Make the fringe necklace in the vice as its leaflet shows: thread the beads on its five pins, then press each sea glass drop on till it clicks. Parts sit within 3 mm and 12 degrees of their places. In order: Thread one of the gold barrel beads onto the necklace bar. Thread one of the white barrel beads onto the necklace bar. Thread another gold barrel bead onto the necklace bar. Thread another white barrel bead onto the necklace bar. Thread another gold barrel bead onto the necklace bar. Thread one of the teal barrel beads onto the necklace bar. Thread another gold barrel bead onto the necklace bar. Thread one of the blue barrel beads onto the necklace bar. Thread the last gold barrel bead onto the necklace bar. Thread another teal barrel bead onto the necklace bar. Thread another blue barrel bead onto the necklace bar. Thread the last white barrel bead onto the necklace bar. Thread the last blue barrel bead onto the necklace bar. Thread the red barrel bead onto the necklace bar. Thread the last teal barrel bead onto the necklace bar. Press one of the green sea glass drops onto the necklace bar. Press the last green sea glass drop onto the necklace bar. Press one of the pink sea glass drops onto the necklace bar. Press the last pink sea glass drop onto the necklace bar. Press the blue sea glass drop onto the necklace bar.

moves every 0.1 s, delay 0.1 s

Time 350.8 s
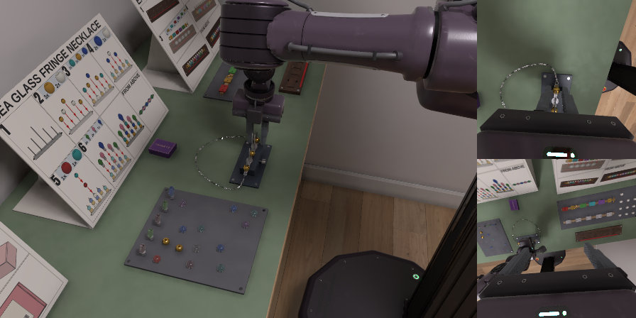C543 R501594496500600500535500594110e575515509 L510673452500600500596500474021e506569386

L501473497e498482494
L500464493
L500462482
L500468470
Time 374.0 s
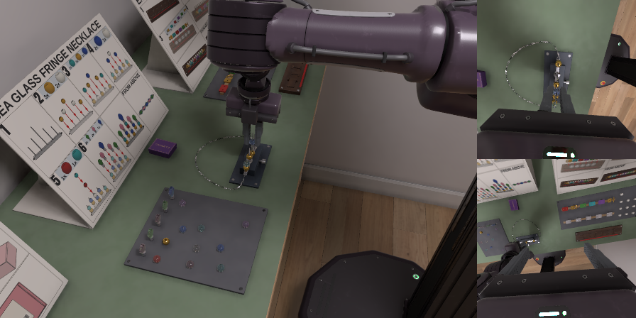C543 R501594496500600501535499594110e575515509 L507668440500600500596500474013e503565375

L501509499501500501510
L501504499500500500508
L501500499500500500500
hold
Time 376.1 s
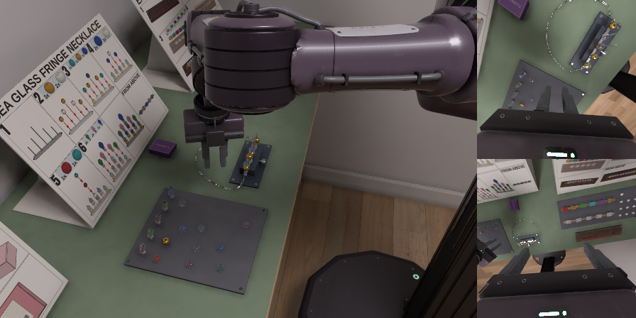C543 R501594495500600501535499594110e575515509 L484659409500600500598500520021e504559343

L472518460500485500500
L473519461500485500500e504507488
L473520463500485501500
L477519468500487501500
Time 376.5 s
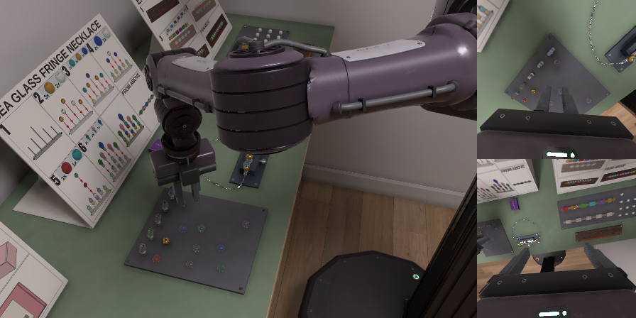C543 R500594495500600501535499594110e575514509 L471667392500600500590500543021e507563336

L483516474500489500500
L489511483500492501500
L494508491499495501500
L498503497499497500500
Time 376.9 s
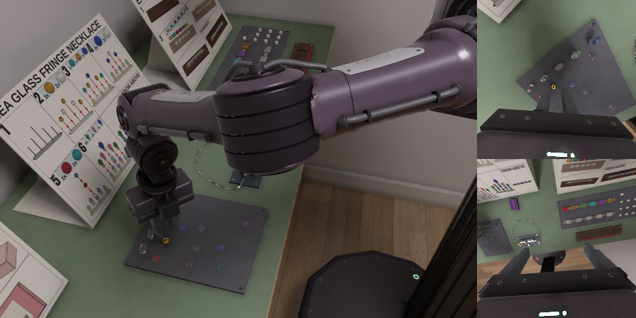C543 R500594495500600501535499594110e575514509 L464674381500600500583500556021e507566334

L501500500500499500500
hold
hold
hold
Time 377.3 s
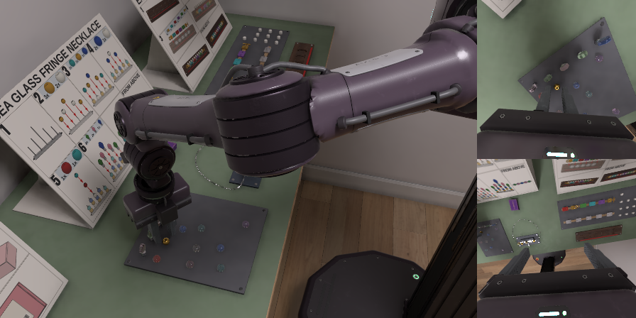C543 R501594495500600501535499594110e575514509 L463675381500600500582500557021e507567334

hold
L501498501
L502498502
hold
hold
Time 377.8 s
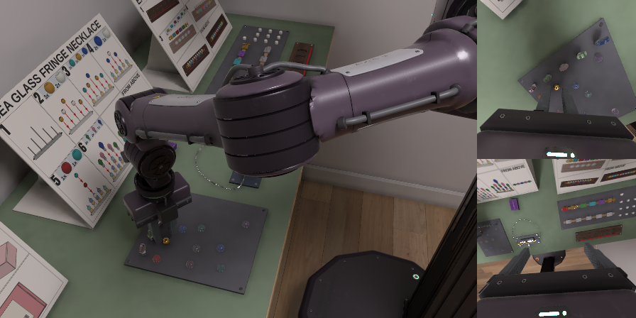C543 R500594495500600501535499594110e575514509 L463675381500600500582500557021e507567335

L501499500
hold
L501503500
L502510499
L502513499
L501510500
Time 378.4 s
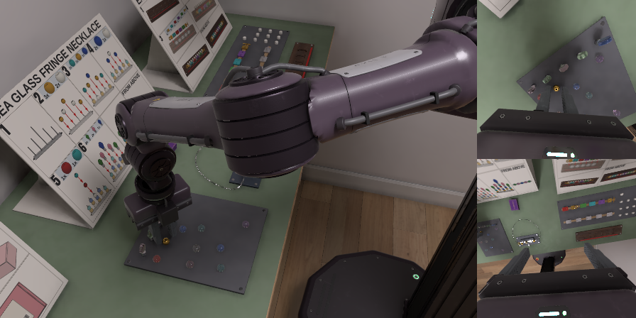C543 R501594495500600501535499594110e575514509 L463678381500600500582500557021e507569335

L501506501
hold
hold
L502498500500500500479
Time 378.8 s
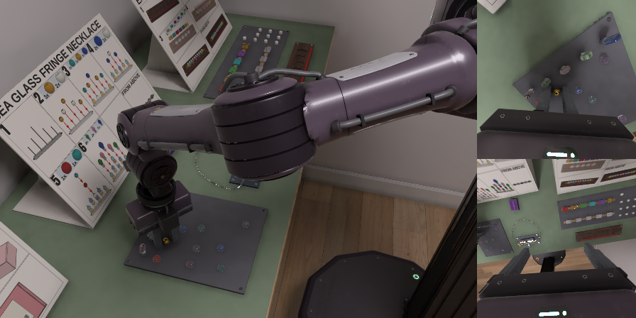C543 R500594495500600501535499594110e575514509 L463680381500600500582500557021e507570336

hold
L501499500
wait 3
L501498500
L503493502500502500500
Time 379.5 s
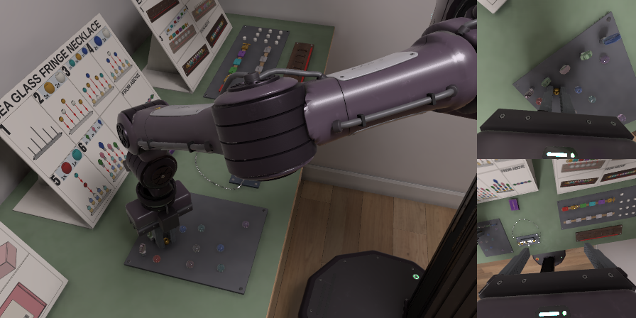C543 R500594495500600501535499594110e575514509 L463680381500600500582500557013e507569336

L505487506500504500500
L512479516500507501500
L519474526500510500500e497487506
L523473532500512500500e494486511
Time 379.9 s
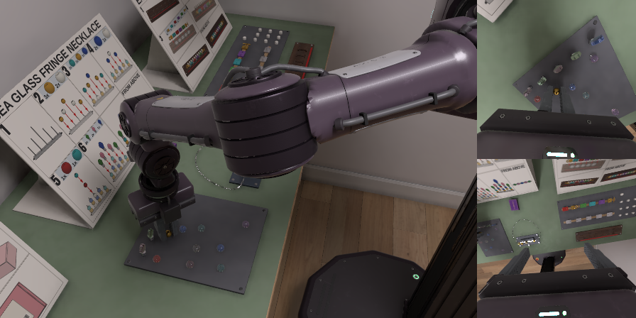C543 R500594495500600501535499594110e575515509 L467674386499600500587500550013e507565336

L527475536499513500500e494489515
L528478539500514500500e494491519
L528480539500514499500e493491522
L528481539500514500500e493491525
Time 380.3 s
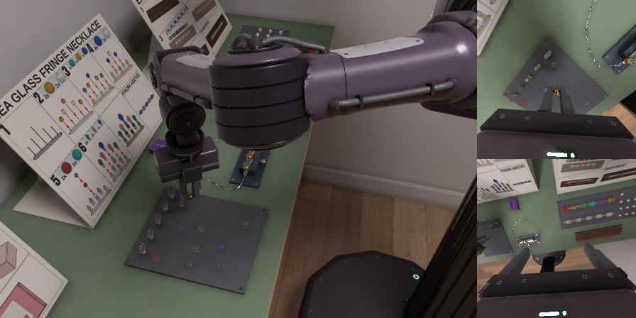C543 R501594495500600501535499594110e575514509 L478663402500600500595500531013e505560342

L529483540500514500500
L529485540500514500500
L529486540500514500500
L529488541500515500500
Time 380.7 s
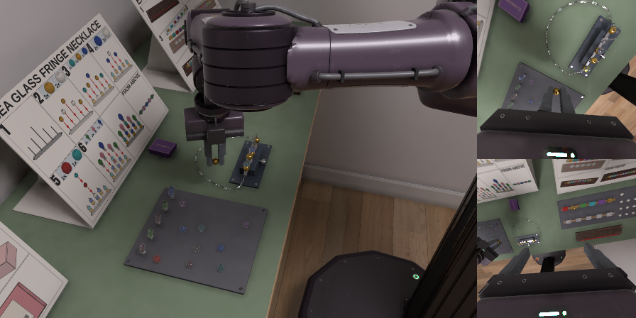C543 R501594495500600501535499594110e575514510 L490656420499600500599501510013e502558354

L529490541500515500500e499494541
L529494540500514499500
L528499539500514499500
L523507531501512500500
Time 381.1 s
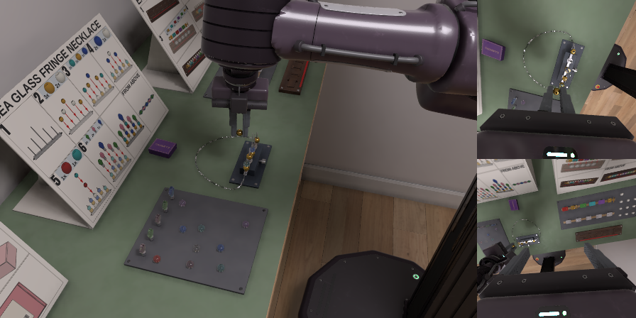C543 R501594496500600501535499594110e575515509 L503653438500600500599500488013e502556372

L516515521501509500500
L508515510500506500500
L503511502500504500500
L501506499
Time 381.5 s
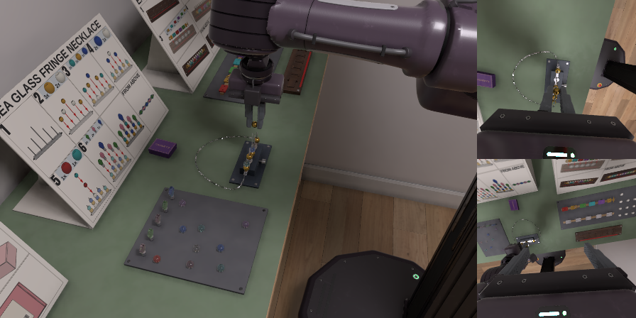C543 R501594496500600501535499594110e575515509 L509659446500600500597500475013e503560379

L501503498
hold
hold
hold
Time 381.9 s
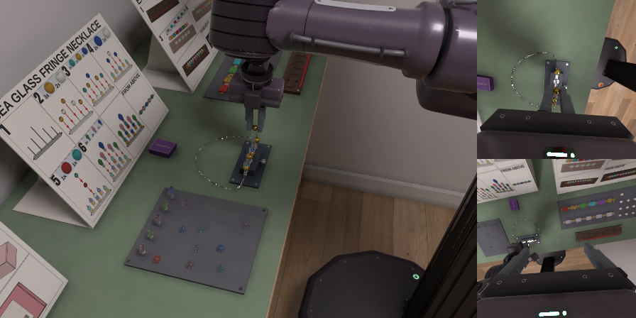C543 R501594496500600500535499594110e575515509 L509660446500600500597500474013e503560379

hold
hold
L500500498
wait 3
L501503499500500501500
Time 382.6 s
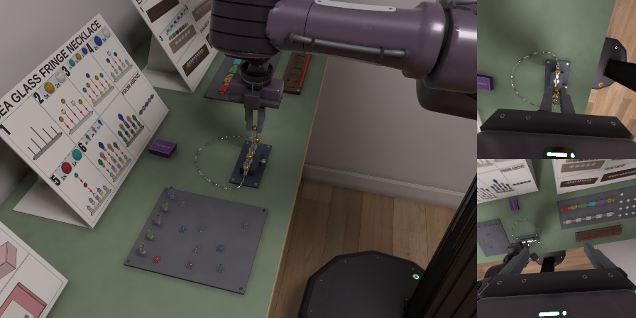C543 R501594496500600501535499594110e575515509 L509660446500600500597500474013e503560379

L501507499
L501507499
L501506500
L501509500
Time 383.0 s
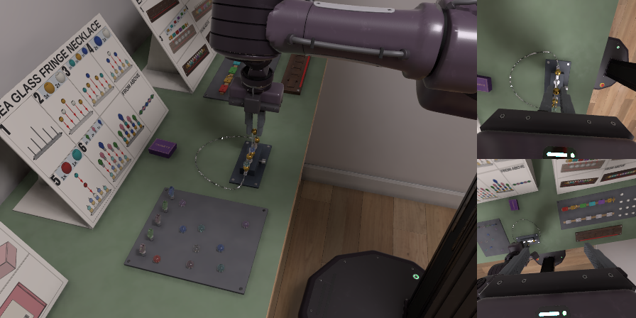C543 R501594496500600501535499594110e575515509 L509663446500600500597500474013e503562380

L501511499
L501512499
L501512499
L501511499501501500500
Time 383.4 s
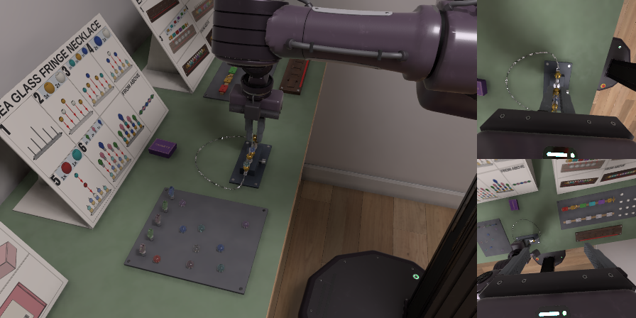C543 R501594496500600501535499594110e575515509 L509669446500600500597500474013e504566381

L500508499501501500510e501501503
L500503498500500500508e501499503
hold
L501500499
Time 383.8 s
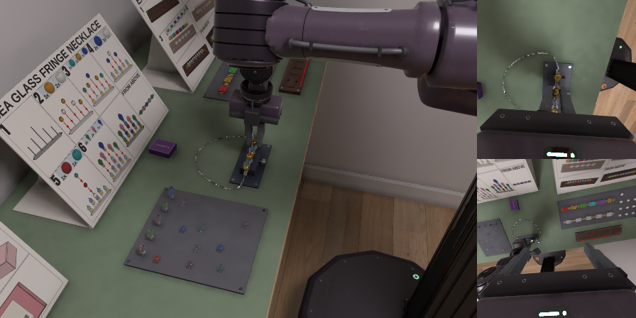C543 R501594496500600500535500594110e575514510 L509671446500600500596500473023e504566381

hold
hold
hold
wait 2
L501492499
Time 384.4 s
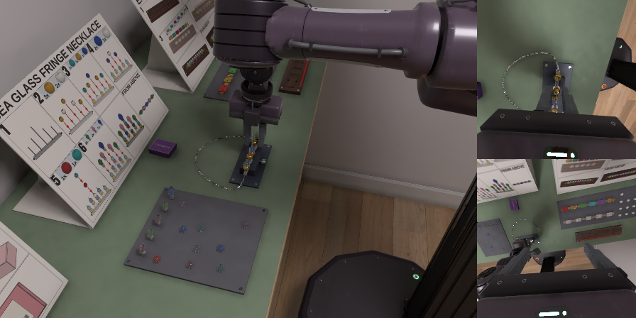C543 R501594496500600501535499594110e575514510 L509671446500600500596500473021e504566381

L500483498
L499471496
L496462491
L490466477
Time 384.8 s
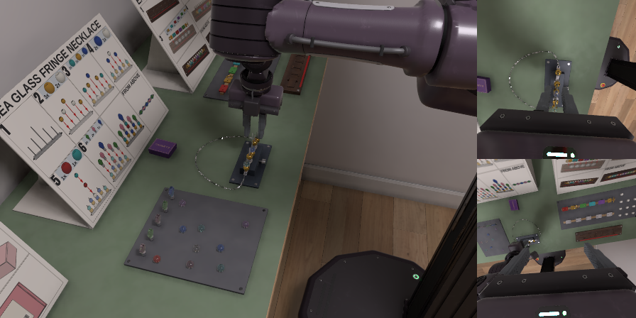C543 R501594496500600500535500594110e575514510 L508659444499600500596501473021e503560377

L484476464e496483462
L480491456e498488458
L478503453
L478511453
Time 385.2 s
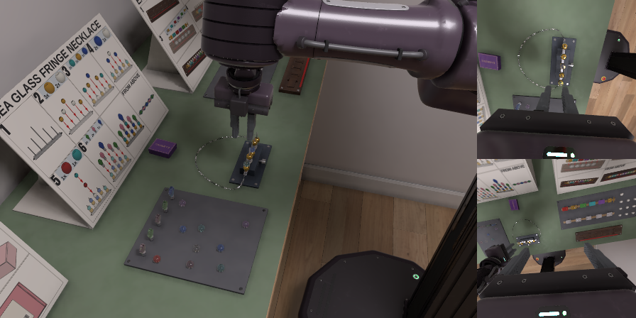C543 R501594495500600500535499594110e575514510 L499654426500600500596500474021e502555359

L479514455
L480518456
L480520457e506507471
L480522458e506506477
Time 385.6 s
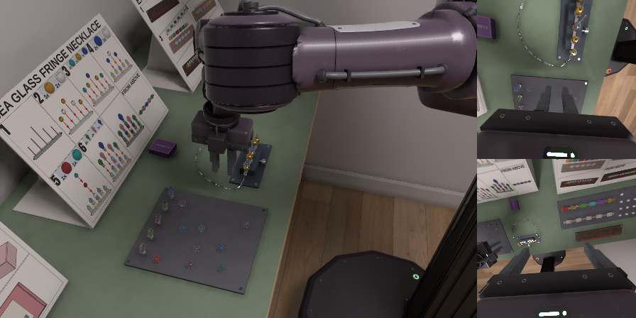C543 R501594495500600501535499594110e575514510 L489662407500600500596500473021e504557343

L481523460e506507479
L485522466e505509483
L488519474e503509490
L492513483e502508496
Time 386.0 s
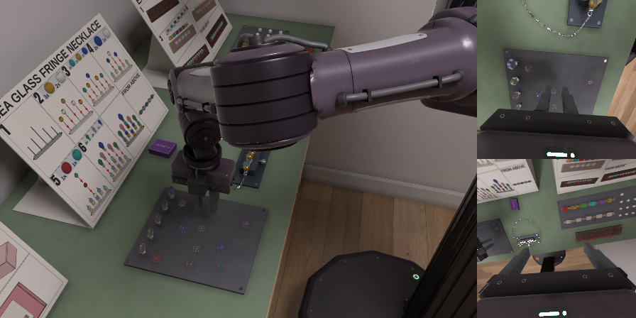C543 R500594495500600501535499594110e575514510 L482672392500600500596500473021e507561335

L497508491e501508498
L499504496
hold
hold
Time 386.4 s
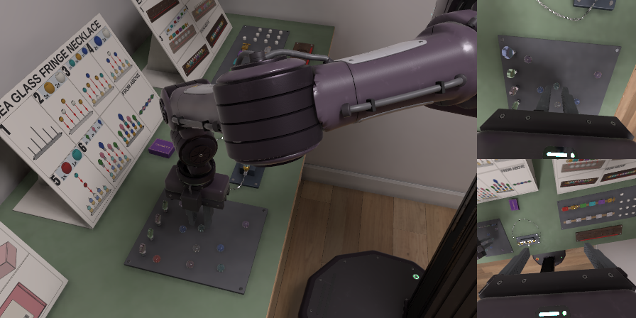C543 R500594495500600501535499594110e575514510 L480675389500600500596500473021e507563334

hold
hold
hold
L502498502
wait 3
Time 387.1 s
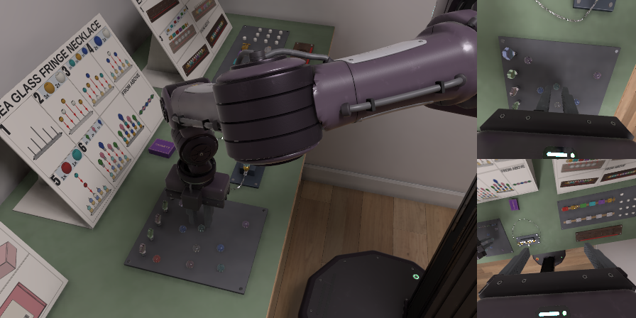C543 R500594495500600501535499594110e575514510 L480675390500600500596500473021e507563334

L501507501
L501514501500499500500
L501513500
L502508500
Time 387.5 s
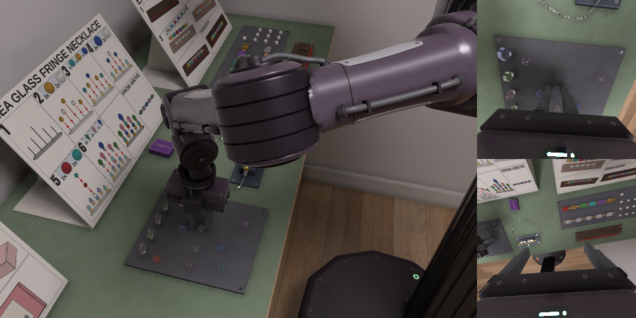C543 R500594495500600501535499594110e575514510 L480679390500600500597500474021e507565336

L501504500
hold
hold
L502499501500500500479
hold
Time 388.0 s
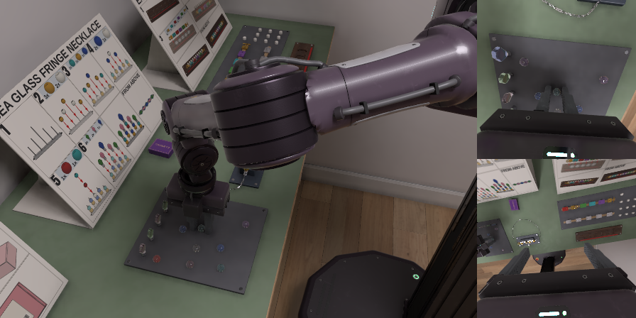C543 R501594495500600501535499594110e575514510 L480681390500600500597500474021e507566336

L501499500
hold
hold
hold
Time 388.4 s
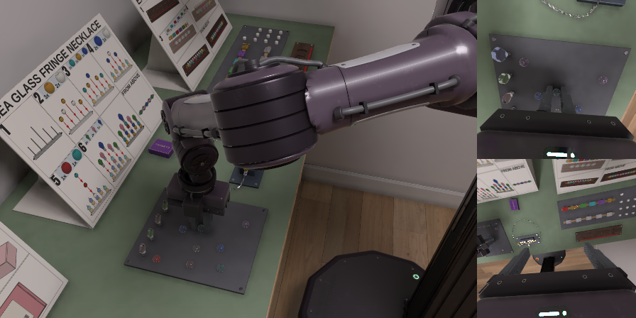C543 R500594495500600501535499594110e575514510 L480681390500600500597500474013e507566336

L502498501
L503493504
L505487509
L510481519
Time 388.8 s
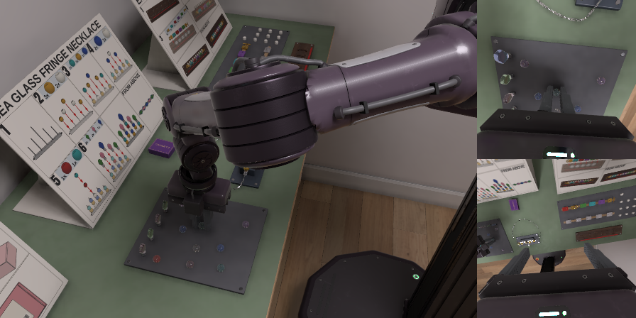C543 R500594495500600501535499594110e575514510 L481678392500600500597500474013e507565336

L515475530
L518473537e492489523
L520474540
L521476542
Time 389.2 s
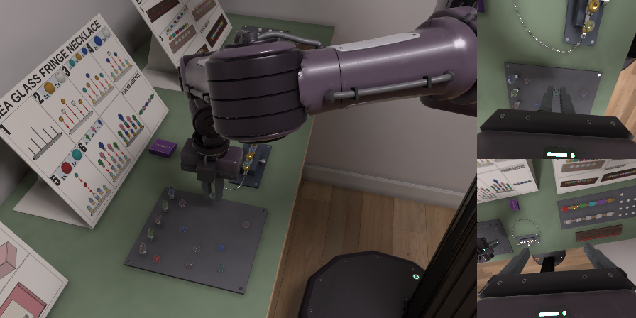C543 R501594495500600501535499594110e575514510 L489667407500600500597500474013e504561344

L522478543
L522479543
L521481543e496494537
L521484544e498493541
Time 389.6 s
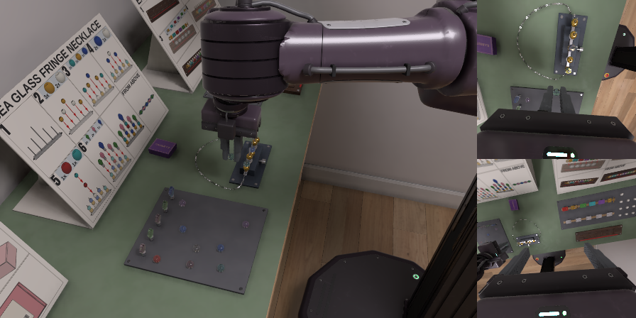C543 R501594495500600501535499594110e575514510 L498658426500600500597500474013e502558359

L523487545
L523494546
L522502543e506501545
L517512533e507500538
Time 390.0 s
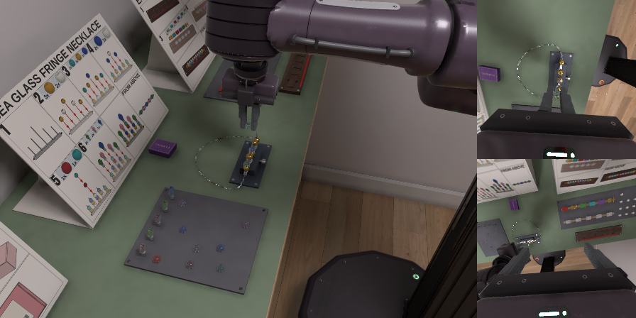C543 R501594496500600501535499594110e575514510 L508655446500600500597500474013e503558378

L511519521e507506528
L506518510
L502513502
L500506498
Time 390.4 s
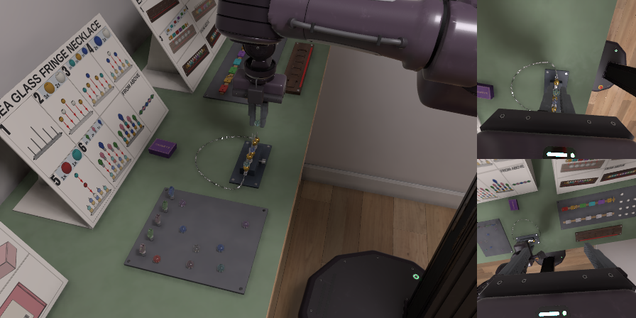C543 R501594496500600500535500594110e575514510 L510663452500600500597500474013e505561386

hold
hold
hold
hold
hold
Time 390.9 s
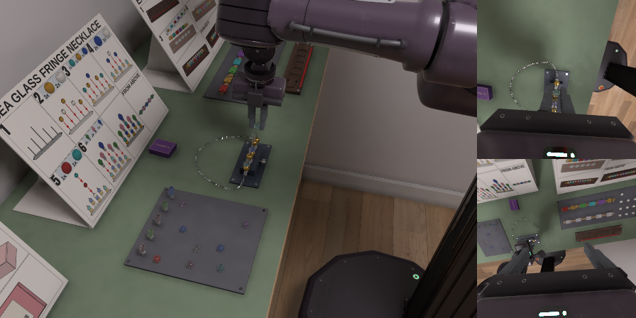C543 R501594496500600500535500594110e575514510 L510663452500600500597500474013e505561386

L500500498
hold
hold
hold
L501502499
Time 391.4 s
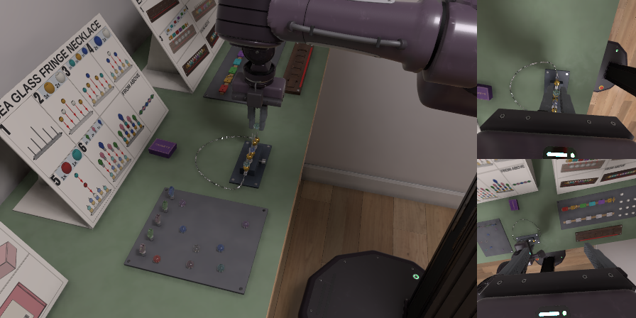C543 R501594496500600500535500594110e575514510 L510663452500600500597500474013e505561386

L502506499
L502507499500501500500
L501506499
L501508499
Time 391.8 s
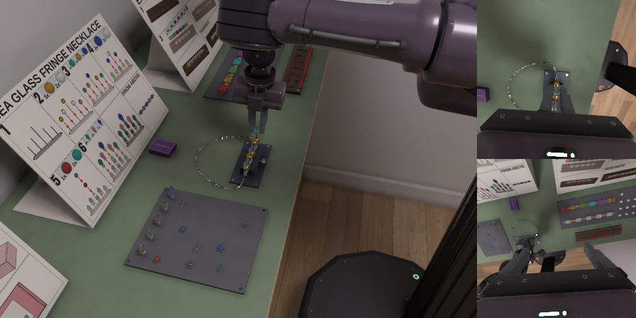C543 R501594496500600500535500594110e575514510 L511666452500600500596500474013e505563387

L501511499
L501511498
L501507498500500500510
L500503498500500500508
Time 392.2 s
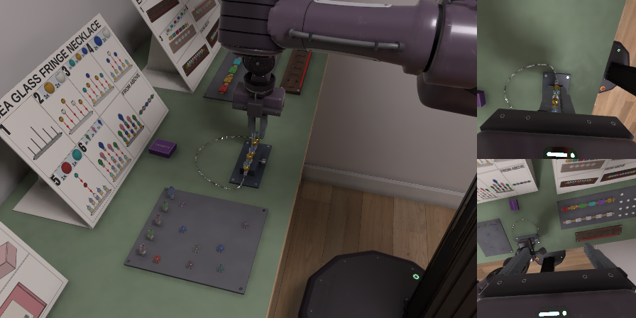C543 R501594496500600500535500594110e575514510 L511671452500600500596500473013e506565387

hold
hold
L501499499
hold
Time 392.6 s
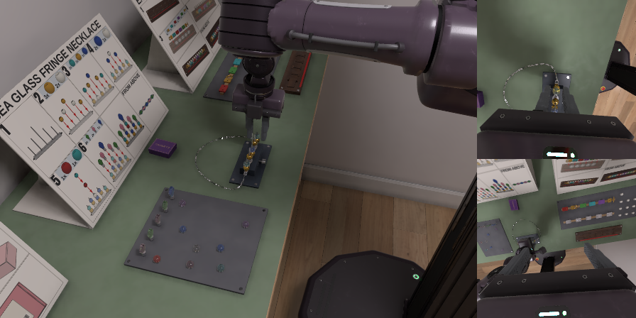C543 R501594496500600501535499594110e575514510 L510671452500600500596500473021e506566387

hold
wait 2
L501493499
L501484499
L499471496
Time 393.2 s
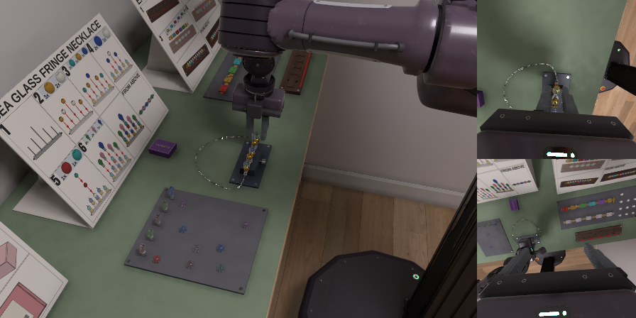C543 R501594496500600500535500594110e575514510 L511669452500600500596500473021e505564387

L495462490
L487466478e494476474
L480476466e494481466
L476489458e495488462
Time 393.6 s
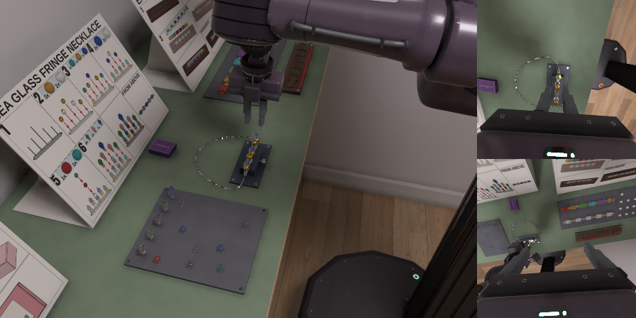C543 R501594496500600500535500594110e575514510 L506655445500600500596500473021e503555375

L474499456
L474506456500500500500
L475510456
L476513457
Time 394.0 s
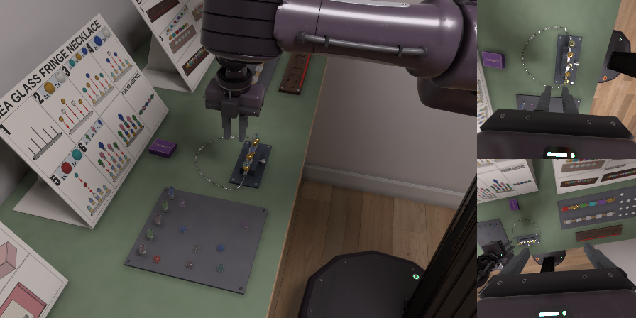C543 R500594495500600500535499594110e575514510 L494655426500600500596500474021e502554358

L475515458
L475517458e504503475
L476518459
L476519460
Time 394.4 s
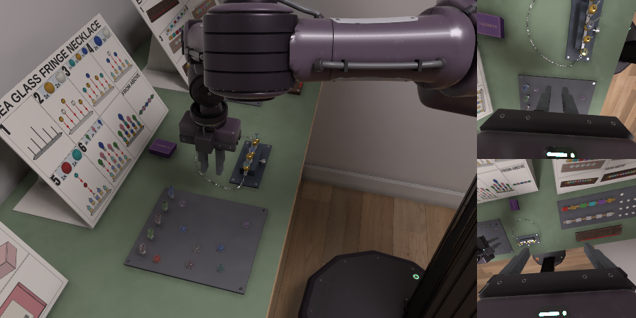C543 R501594495500600501535499594110e575514510 L483663408500600500596500473021e504556346

L478520462
L481519467
L485516475
L491512483
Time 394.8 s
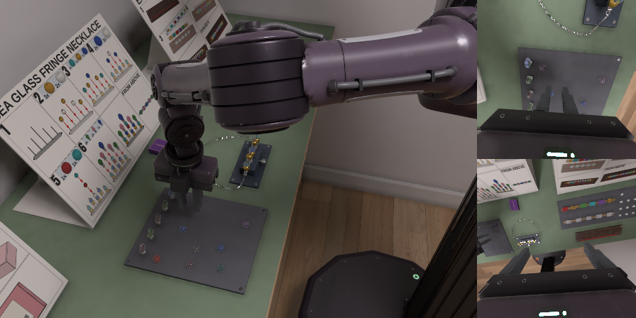C543 R500594495500600501535499594110e575514510 L473672392500600500596500474021e505560339

L496508491e500511498
L499503496
hold
L501499501
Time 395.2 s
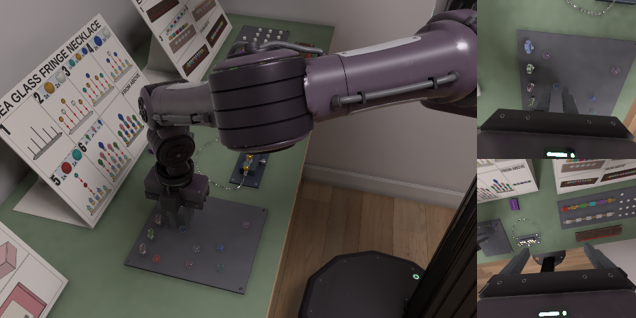C543 R500594495500600501535499594110e575514510 L471675388500600500596500474021e506562338

hold
L501501501
L502507501
L502512501
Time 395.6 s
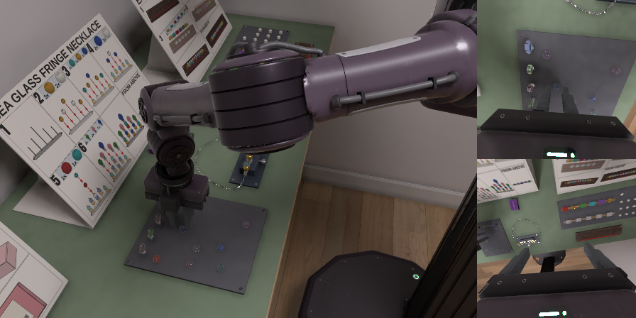C543 R501594495500600501535499594110e575514510 L471676389500600500596500474021e506563338

L501512501
L501508501
L501503500
hold
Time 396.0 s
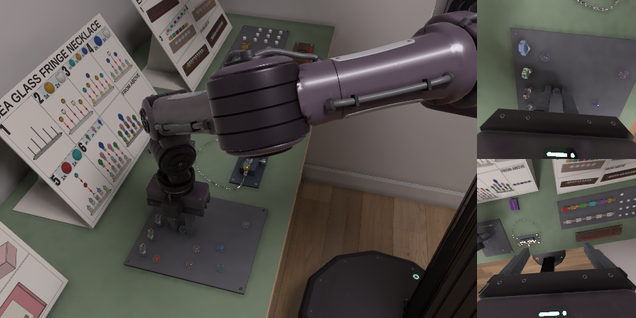C543 R500594495500600501535499594110e575514510 L471680389500600500596500474021e505566340

hold
L501499500500499500479
hold
hold
hold
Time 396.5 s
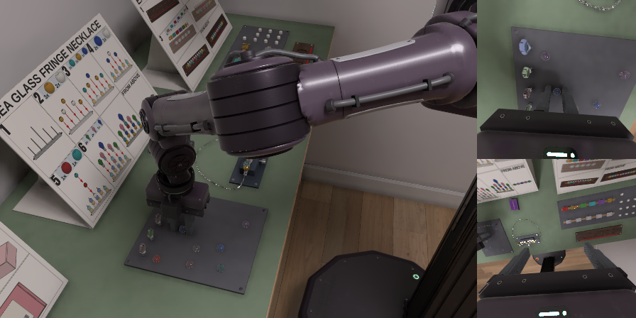C543 R500594495500600501535499594110e575514510 L471680389500600500597500474014e505566340

L502499500
hold
L503497503
L507495508
